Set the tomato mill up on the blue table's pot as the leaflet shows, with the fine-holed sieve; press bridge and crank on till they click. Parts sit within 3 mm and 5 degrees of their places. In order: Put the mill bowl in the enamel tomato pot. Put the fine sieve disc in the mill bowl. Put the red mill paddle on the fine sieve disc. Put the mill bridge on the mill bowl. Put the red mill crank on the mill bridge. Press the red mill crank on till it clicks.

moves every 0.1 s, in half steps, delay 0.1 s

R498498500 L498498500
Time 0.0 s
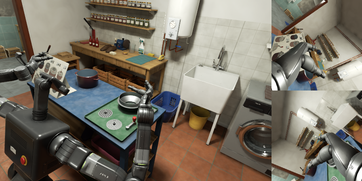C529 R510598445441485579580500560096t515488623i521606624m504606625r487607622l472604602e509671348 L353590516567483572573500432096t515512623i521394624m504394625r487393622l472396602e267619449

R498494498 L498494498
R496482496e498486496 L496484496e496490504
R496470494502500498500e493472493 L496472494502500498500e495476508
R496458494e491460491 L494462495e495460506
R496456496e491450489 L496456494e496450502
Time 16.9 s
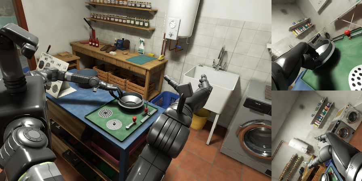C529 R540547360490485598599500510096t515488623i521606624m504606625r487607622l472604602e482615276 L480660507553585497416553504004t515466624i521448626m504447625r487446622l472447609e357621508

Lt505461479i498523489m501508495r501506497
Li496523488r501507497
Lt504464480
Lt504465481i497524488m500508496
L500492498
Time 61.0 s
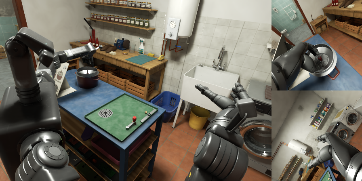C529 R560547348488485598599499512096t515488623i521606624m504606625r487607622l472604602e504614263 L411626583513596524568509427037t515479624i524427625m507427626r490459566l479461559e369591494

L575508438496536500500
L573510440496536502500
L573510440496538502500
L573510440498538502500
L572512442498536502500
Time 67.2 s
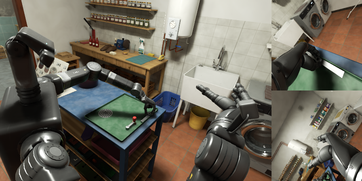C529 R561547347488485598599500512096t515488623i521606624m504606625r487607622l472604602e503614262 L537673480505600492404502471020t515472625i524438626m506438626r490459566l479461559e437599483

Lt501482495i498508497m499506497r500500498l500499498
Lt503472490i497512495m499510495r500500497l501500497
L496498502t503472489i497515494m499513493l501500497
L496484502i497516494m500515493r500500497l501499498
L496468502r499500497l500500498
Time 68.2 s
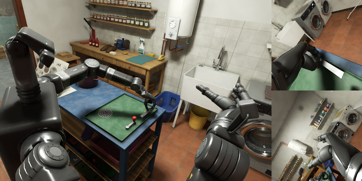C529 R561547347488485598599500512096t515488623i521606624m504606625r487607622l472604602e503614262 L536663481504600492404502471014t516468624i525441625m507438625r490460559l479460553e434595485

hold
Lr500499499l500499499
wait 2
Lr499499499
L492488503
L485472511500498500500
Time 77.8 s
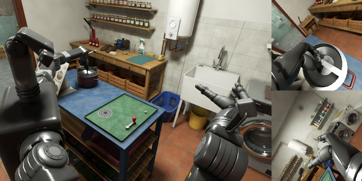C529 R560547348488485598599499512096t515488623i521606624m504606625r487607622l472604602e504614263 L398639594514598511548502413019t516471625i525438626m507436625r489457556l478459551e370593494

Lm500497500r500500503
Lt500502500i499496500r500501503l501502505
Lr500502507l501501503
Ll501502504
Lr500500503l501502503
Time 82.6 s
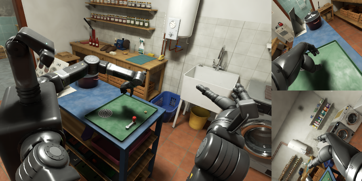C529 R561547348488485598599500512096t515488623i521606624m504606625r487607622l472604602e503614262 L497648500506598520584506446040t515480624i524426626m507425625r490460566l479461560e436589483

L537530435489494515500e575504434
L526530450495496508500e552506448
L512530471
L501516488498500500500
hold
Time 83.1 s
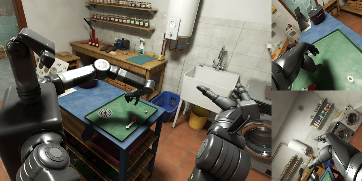C529 R561547347488485598599500512096t515488623i521606624m504606625r487607622l472604602e503614262 L504656486495599514585511449040t515480624i524426626m507425625r490460566l479461560e453589468

hold
L498498502500500500500
hold
L498498500
hold
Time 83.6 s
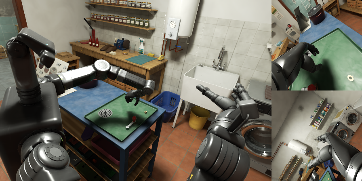C529 R561547347488485598599500512096t515488623i521606624m504606625r487607622l472604602e503614262 L504656486495599513585511449040t515480624i524426626m507425625r490460566l479461560e454590468

hold
L494498502
L494500502
hold
L496498502
hold
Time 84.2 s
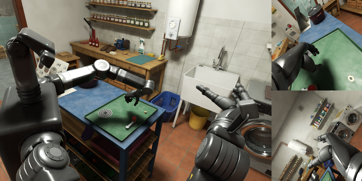C529 R561547347488485598599500512096t515488623i521606624m504606625r487607622l472604602e503614262 L504657486495599513585511449040t515480624i524426626m507425625r490460566l479461560e453590468

hold
B499498500
B493491499
L498498498 B483479498
B475468497
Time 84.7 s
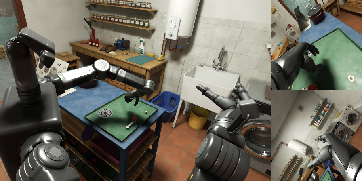C529 R561547347488485598599500512096t515488623i521606624m504606625r487607622l472604602e503614260 L504657486495599513585511449040t515480624i524426626m507425625r490460566l479461560e453589467

B468460497
B464456496
B465457496
B469461497
B474467498
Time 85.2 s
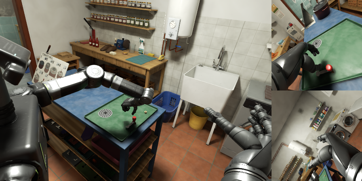C529 R555547315489484598599499511096t515488623i521606624m504606625r487607622l472604602e496614232 L500656456496599514585511448040t515480624i524426626m507425625r490460566l479461560e449589440

B481477498
B490488499
hold
hold
hold
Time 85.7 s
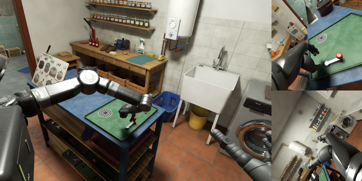C529 R552547302490485598599499510096t515488623i521606624m504606625r487607622l472604602e493614219 L497656442496599514584511447040t515480624i524426626m507425625r490460566l479461560e447590426

hold
hold
hold
hold
hold
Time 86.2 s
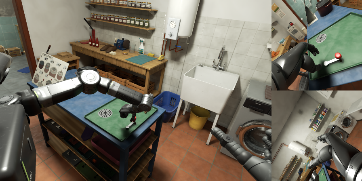C529 R553547302490485598599500510096t515488623i521606624m504606625r487607622l472604602e493614219 L498656443496599513584511447040t515480624i524426626m507425625r490460566l479461560e447589426

hold
L498514502
L500528502
L500536502
L500536504
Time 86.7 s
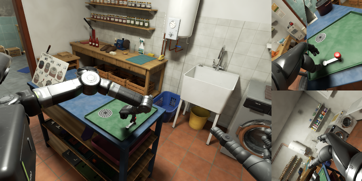C529 R552547303490485598599500510096t515488623i521606624m504606625r487607622l472604602e493614219 L498660443495599513584511447040t515480624i524426626m507425625r490460566l479461560e447592426

L500538504
L500536504
L498534502
L498532502
L498528500
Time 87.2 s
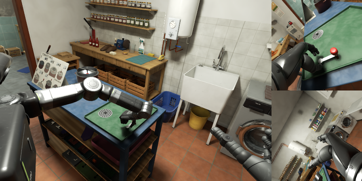C529 R553547303490485598599500510096t515488623i521606624m504606625r487607622l472604602e493614219 L499670444495599513584511447040t515480624i524426626m507425625r490460566l479461560e449599424

L498524500
L498514500
L498504500
hold
hold
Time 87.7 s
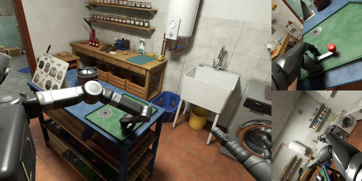C529 R553547303490485598599500510096t515488623i521606624m504606625r487607622l472604602e493614219 L499676444496599513584511447040t515480624i524426626m507425625r490460566l479461560e450602423

Lt500496500i500504500m500503500
Lt500494500i500506500m500505500
Lt500494500i500506500m500505500
Lt500495500i500506500m500505500
Lt500496500i500506500m500505500
Lt500496500i500506500m500505500
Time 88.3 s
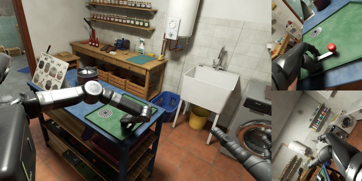C529 R553547303490485598599500510096t515488623i521606624m504606625r487607622l472604602e493614219 L499676444496599513584511447027t515474624i524433626m507431625r490460566l479461560e450602423

Lt500496500i500506500m500505500
Lt500496500i500507500m500505500
Lt500499499i500502499m500501499
Lt501488496i499506497m499505497r500500499l500500499
Lt502477492i498510496m499509496r500500497l501500497
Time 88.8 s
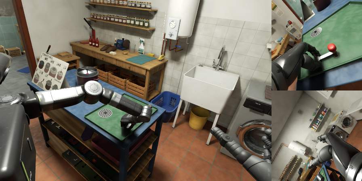C529 R552547303490485598599500510096t515488623i521606624m504606625r487607622l472604602e493614219 L499675444496599513584511447018t515471625i524439626m507437626r490460566l479461560e450602423

Lt503471489i497514495m499512495
L496496500t503473490r500500497l501499497
L496482500i497514495m500514494r500500497l501499497
L498466502
L498456502r500500497l500500498e496472504
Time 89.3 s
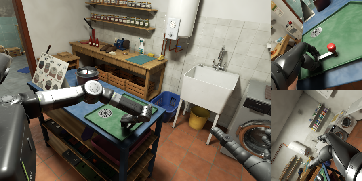C529 R553547303490485598599500510096t515488623i521606624m504606625r487607622l472604602e493614219 L499674444496599513584511447015t515468624i524440625m506437625r490460562l479460556e450601423

L496452502500498500500e496464502
L493458507r500499497l500500498e495472506
L491466509
L493480507
Lr500499498l500499499
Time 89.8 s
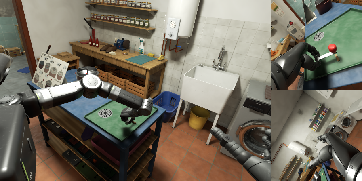C529 R553547303490485598599500510096t515488623i521606624m504606625r487607622l472604602e493614219 L498664445495599513585511448015t515468624i524440625m506437625r490459558l479460553e448594425

hold
hold
Lr500498499l500499499
B501507500
B504519500
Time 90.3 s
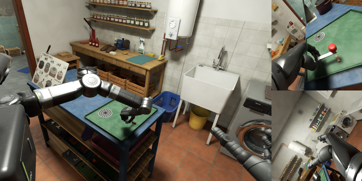C529 R553547303490485598599500510096t515488623i521606624m504606625r487607622l472604602e493614219 L498663445495599513585511448015t515468624i524440625m506437625r490457556l478459551e448594426

B507532499
B509543500
B511552500
R496496504 L498498502 B512558500
B512560499
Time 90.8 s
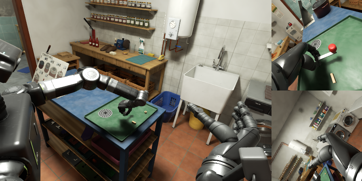C529 R546547325490485598599499510096t515488623i521606624m504606625r487607622l472604602e489614238 L492663468495599513585511448015t515468624i524440625m506437625r490457556l478458551e442594445

B512559499
B512556500
B510548500
B508539500
B506528500
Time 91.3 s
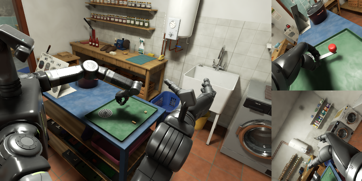C529 R538547355490485598600500510096t515488623i521606624m504606625r487607622l472604602e480614267 L484663497495599513585511448015t515468624i524440625m506437625r490457556l478458551e435594474

B503516500
hold
hold
hold
hold
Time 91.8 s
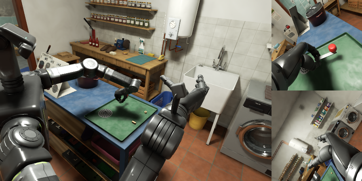C529 R537547358490485598600500510096t515488623i521606624m504606625r487607622l472604602e477614275 L483663501495599513584511448015t515468624i524440625m506437625r490457556l478458551e433594482

hold
hold
hold
hold
hold
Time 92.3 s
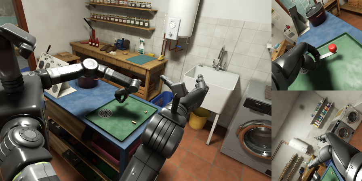C529 R537547359490485598600500510096t515488623i521606624m504606625r487607622l472604602e478614275 L483663502495599513585511448015t515468624i524440625m506437625r490457556l478458551e433594482

hold
L481490518
L465482537
L448472556500498500500
L435466567502496500500
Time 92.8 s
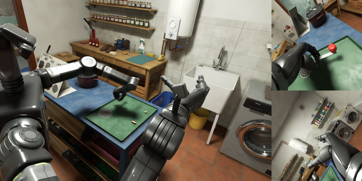C529 R537547359490485598600500510096t515488623i521606624m504606625r487607622l472604602e478614275 L478661507495599513585511448015t515468624i524440625m506437625r490457556l478458551e429592486

L430460574e436464551
L428460576502496500500e433468545
L428460576502494500500e433476542
L426462578504494500500e435480537
L428462576504494500500e436480531
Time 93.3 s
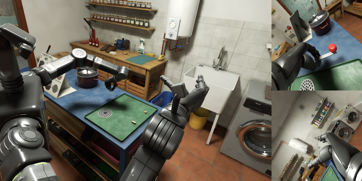C529 R537547359490485598600500510096t515488623i521606624m504606625r487607622l472604602e478614275 L460651527495599515587511452015t515468624i524440625m506437625r490457556l478458551e412584499

L428462576504494500500e436484527
L428462576504494500500e436486523
L426462578504494500500e439486519
L426462578e443488517
L428464578502496500500e447490512
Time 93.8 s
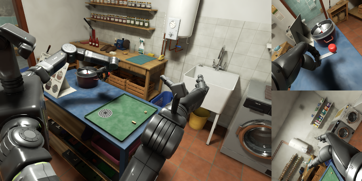C529 R537547359490485598600500510096t515488623i521606624m504606625r487607622l472604602e478614275 L440641548495598518589512457015t515468624i524440625m506437625r490457556l478458551e394580506

L426464578504494500500
L426464576504494500500
L428464576504494500500
L428466576504494500500
L426468578506494500500
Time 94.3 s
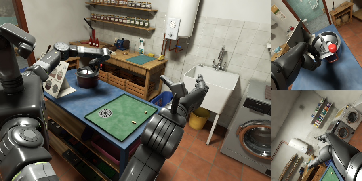C529 R537547359490485598600500510096t515488623i521606624m504606625r487607622l472604602e478614275 L421631570494598519591513461015t515468624i524440625m506437625r490457556l478458551e381579509

L428470576506496500500
L432474574504496500500e488518505
L437480567504496500500
L446492556
L461502541
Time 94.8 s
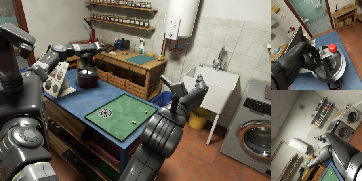C529 R537547359490485598600500510096t515488623i521606624m504606625r487607622l472604602e478614275 L402625590494597522593514466015t515468624i524440625m506437625r490457556l478458551e377582510

L478516524
L491524509
L500516500
hold
hold
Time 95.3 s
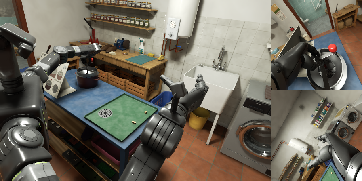C529 R537547360490485598600500510096t515488623i521606624m504606625r487607622l472604602e478614275 L398630594494597522593514466015t515468624i524440625m506437625r490457556l478458551e378585511

L500496498
L498498498
L498502496
L498506494
L498510494
L498512496
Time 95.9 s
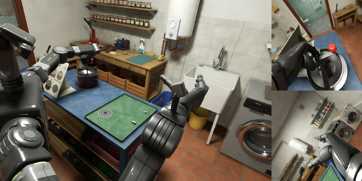C529 R537547359490485598600500510096t515488623i521606624m504606625r487607622l472604602e478614275 L398631594494597523593514466015t515468624i524440625m506437625r490457556l478458551e377585511

L498512498
L498512500
hold
L500500498
hold
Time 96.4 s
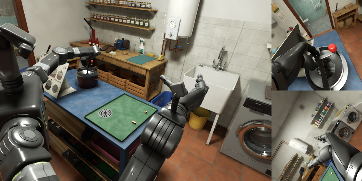C529 R537547359490485598600500510096t515488623i521606624m504606625r487607622l472604602e478614275 L398634594494597522593514466015t515468624i524440625m506437625r490457556l478458551e376587511

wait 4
L500498498
hold
hold
L500506498
L500516498
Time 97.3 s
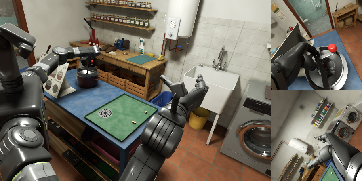C529 R537547359490485598600500510096t515488623i521606624m504606625r487607622l472604602e478614275 L398634594494597523593514466015t515468624i524440625m506437625r490457556l478458551e376587511

L500524498
L498530498i497515494m499513495
L498528500
L498524500t499477491
L498518498
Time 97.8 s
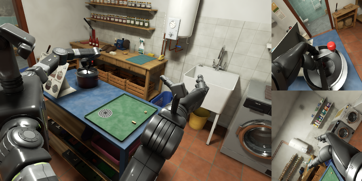C529 R537547359490485598600500510096t515488623i521606624m504606625r487607622l472604602e478614275 L398638594494597524593514466012t519466623i524441625m505437625r490457556l478458551e376588511

L498514498t497478491
L498504498
L498494496
L498486498
L498478498t497478491i498512495m501514494
L500478496
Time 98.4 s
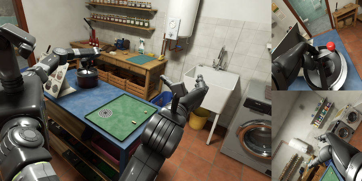C529 R537547360490485598600500510096t515488623i521606624m504606625r487607622l472604602e478614275 L398637594494597522593514466011t517466623i523443625m505437625r490457556l478458551e376588511

L500484496
Li498509497
hold
hold
L498488498i498507497m499517493
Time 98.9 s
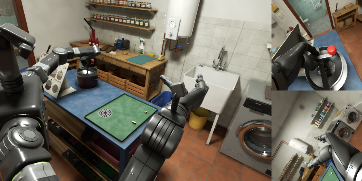C529 R537547359490485598600499510096t515488623i521606624m504606625r487607622l472604602e478614275 L398634594494597522593514466011t513466623i523445624m507435625r490457556l478458551e376587511

L498482498
L500486498
hold
L500496498t503477491m498517492
hold
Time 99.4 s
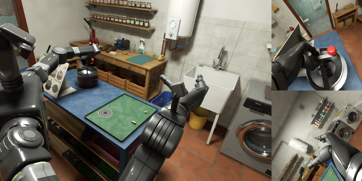C529 R537547359490485598600499510096t515488623i521606624m504606625r487607622l472604602e478614275 L398632594494597522593514466011t513466623i523445624m507435626r490457556l478458551e376586511

hold
L498498500500494498500
L498498502500486496500
L502500504498480494500
L502500504498478494500
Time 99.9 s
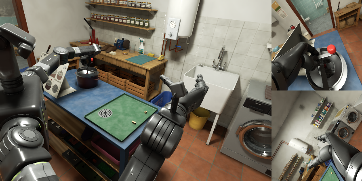C529 R537547359490485598600499510096t515488623i521606624m504606625r487607622l472604602e478614275 L398632594494597522595513470010t513466623i522445624m505436625r490457556l478458551e379587511

L502502502498480494500
L500504498500484496500e586534477
L500508496e565532481
L498512498e535524487
L496514500e502510500
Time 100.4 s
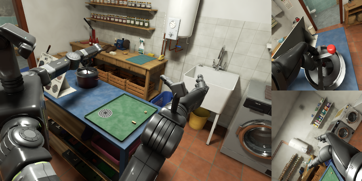C529 R537547359490485598600500510096t515488623i521606624m504606625r487607622l472604602e478614275 L398634594495598519599508485010t513466623i522445624m505436625r490457556l478458551e399594507

L498514500e477498510
L498506498e477494508
L498500498
Li499506498m500518492
hold
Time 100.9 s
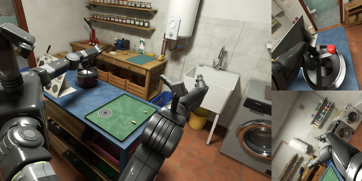C529 R537547360490485598600499510096t515488623i521606624m504606625r487607622l472604602e478614275 L398637595495598519599508485010t514466623i522445624m505436625r490457556l478458551e397594508

hold
hold
Lt501488496i500503498m501509496
Lt499500500i500501500m500501500
Lt500501500i500499500m500499500
Lt500501500i499498500m499499500
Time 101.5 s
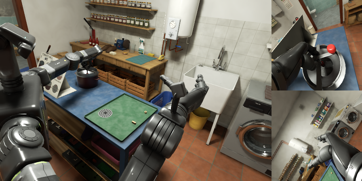C529 R537547359490485598600500510096t515488623i521606624m504606625r487607622l472604602e478614275 L398637595495598519599508485012t514467624i523445624m505435625r490457556l478458551e396594508

R498498498 Lt500501500i500497500m500498500
Lt500502500i500497500m500498500
Lt501506500i500490501m501495500r500502504l500501503
Li500488501
Li501493501m501499500r500502507l501502506
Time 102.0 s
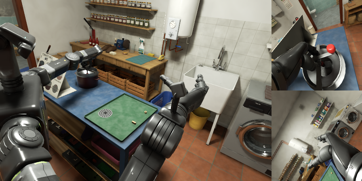C529 R537547359490485598600500510096t515488623i521606624m504606625r487607622l472604602e478614275 L398637595495598519599508485020t514471624i523439625m505431626r490457557l478459551e396594508

Lt501502501m501502500r500500504
L498492498r500500504l500500503
L498480498l500500502e508496497
L498470496r500500502e506490498
L500466496e500484500
